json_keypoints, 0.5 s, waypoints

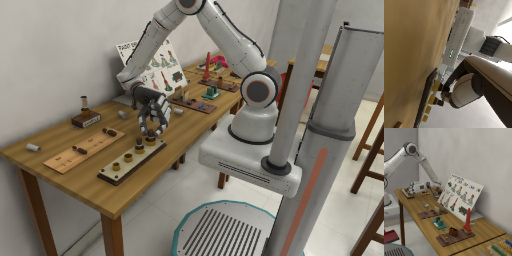R 364 189 65, -39 86 -33, -92 -40 3, 5, tips 22 47 176, 23 82 178, 10 64 89, -15 61 79, -31 60 72. Base. Camera -88 844 535, 36 -79 -49, -89 -45 8
{"arm": {"points": [410.7, 85.8, 104.7, 375.5, 193.9, 64.7, 353.0, 184.1, 65.3], "thumb": [22.2, 47.4, 175.8], "index": [23.0, 82.1, 177.7], "middle": [9.7, 64.2, 89.1], "ring": [-14.6, 61.2, 79.3], "little": [-31.1, 59.8, 72.0]}, "base": [0.0, 0.0, 0.000]}

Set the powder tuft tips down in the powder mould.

{"arm": {"points": [410.9, 86.2, 108.7, 376.8, 194.6, 67.9, 352.7, 184.0, 68.4], "thumb": [22.3, 45.6, 175.8], "index": [22.7, 83.7, 177.9], "middle": [9.6, 64.2, 88.9], "ring": [-15.0, 61.7, 79.0], "little": [-30.3, 59.4, 72.4]}, "base": [-0.4, 0.3, 0.000]}
